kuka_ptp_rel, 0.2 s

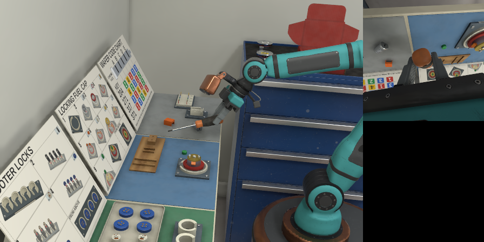R joints 16 -27 132 9 43 -18, 481 -93 908, 54 -4 -84, 5 100 -1, 33. Camera 905 1481 1627, -17 -90 -41, -99 16 5

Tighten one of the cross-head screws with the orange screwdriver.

PTP_REL {A1 0.41, A2 4.61, A3 -8.38, A4 -1.36, A5 14.10, A6 -9.10}
GRIP(0.1)
